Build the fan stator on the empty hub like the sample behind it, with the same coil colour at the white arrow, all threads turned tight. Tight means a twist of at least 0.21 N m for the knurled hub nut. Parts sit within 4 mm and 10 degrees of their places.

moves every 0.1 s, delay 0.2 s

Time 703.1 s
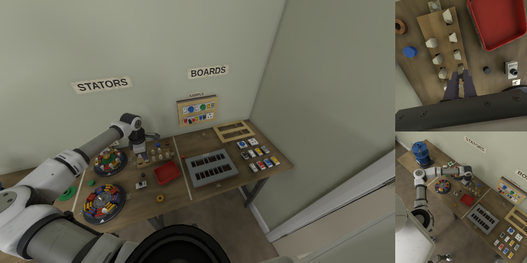C543 R433643358500600500534500406011e409577271

R489477471500484499500
R485487460500478500500
R483494453500474500500
R482497450500472500500
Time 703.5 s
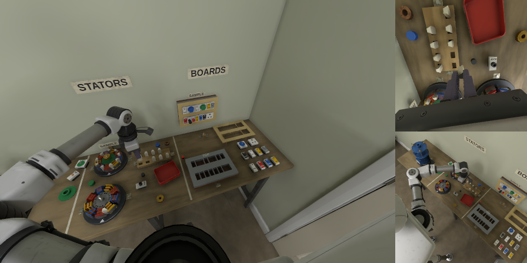C543 R430631348500600500551500414011e407570263

R481499449500471500500
R481500448500471500500
R482501450499472500500
R483503454499474500500
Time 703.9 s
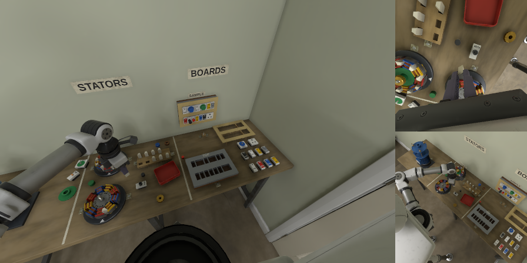C543 R422630326500600501582501443011e406567240

R486508462500478500500
R490512472500484500500
R494512483499491500500
R497511493
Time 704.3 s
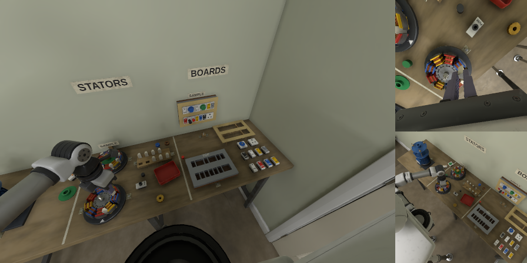C543 R415632307500600501597501476011e411566219

R499508498500499500500
R500504500
hold
hold
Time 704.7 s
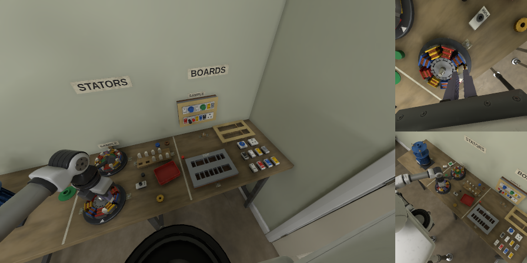C543 R414636304500600500598500482011e412568214

R501505500
R501511500
R500516500500501500500
R500518500
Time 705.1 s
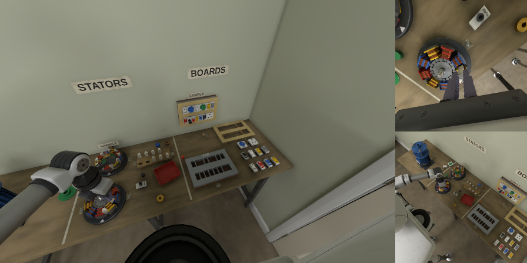C543 R415638304500600500598500482011e412568214

R500516499
R500512500
R500507500
hold
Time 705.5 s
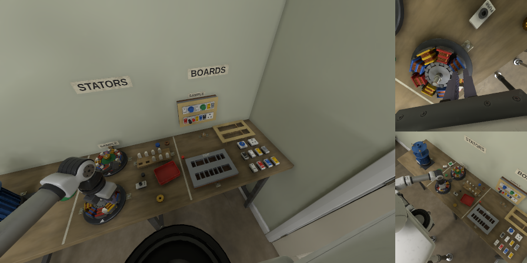C543 R415645304500600500598500481011e411572215

hold
R500501500500500500513
hold
hold
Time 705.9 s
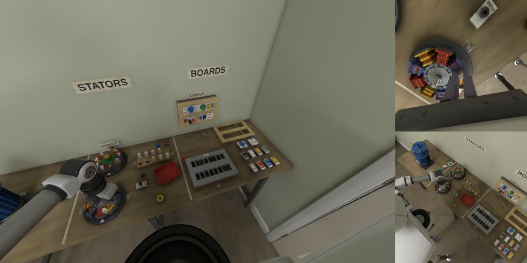C543 R415646304500600500598500481011e411573215

hold
R500499500
R500493500
R501486501e501495498
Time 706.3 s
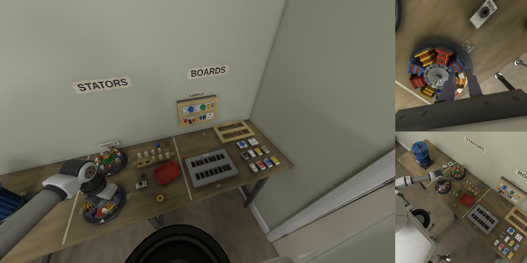C543 R415646304500600500598500481024e411573215

R503480507500504500500e499493504
R507477515500508500500e496491514
R514480528500514500500e492491529
R519487539500520500500e489497540
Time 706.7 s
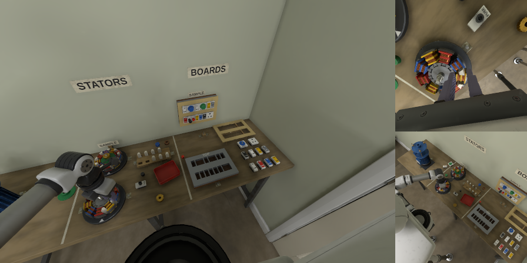C543 R416638306500600500597501477024e411570216

R524496548500525500500
R526502554500528500500
R528505556500530500500
R528505556500530500500
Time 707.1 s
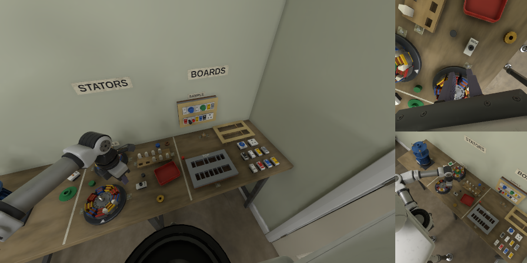C543 R424636324500600500585501447024e407570232

R527506554500529500500
R525507551500527500500
R521510542500522500500
R516512532500517500500
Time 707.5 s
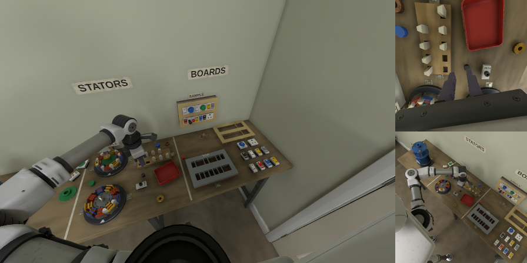C543 R437639351500600500549500413024e408572266

R509511519501510500500
R504509509501504500500
R501505502
R500502500500501500500
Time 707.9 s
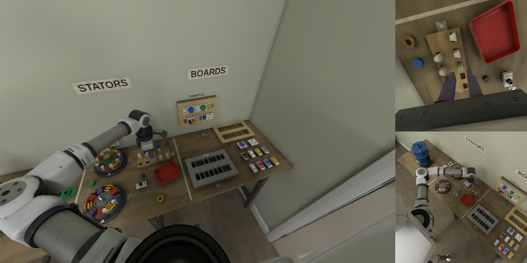C543 R442643361500600500534500406024e411575277

hold
hold
R500506500
R500512500
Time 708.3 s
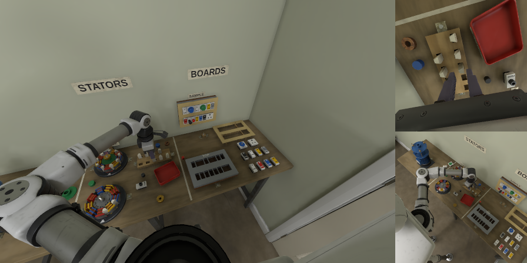C543 R442644361500600500533500406024e411575277

R500514501
R500512501
hold
R500502499
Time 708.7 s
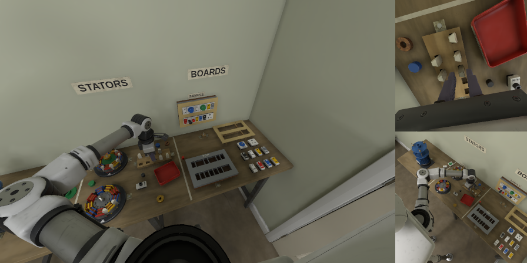C543 R442649361500600500533500406024e411578277

hold
R500500500
R500500500500500500476
hold
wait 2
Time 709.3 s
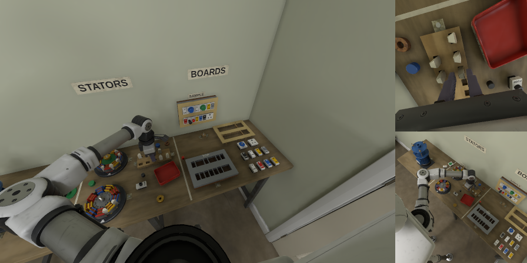C543 R442650361500600500533500406024e411578277

hold
hold
R500498500
R500493501
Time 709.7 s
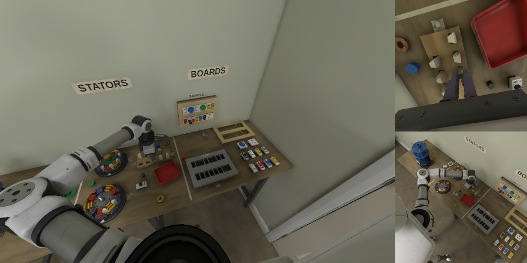C543 R442650361500600500533500406011e411578277

R500486500
R499476498500498500500
R496468495500495500500
R492467488500487500500
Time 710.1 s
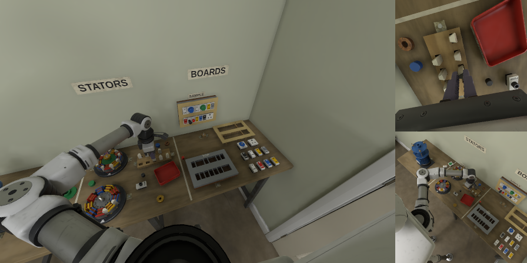C543 R442643360500600500534500406011e411575276

R487472479500477500500e493487474
R481482469500467500500e491492464
R476491461500459500500
R473496457500455500500
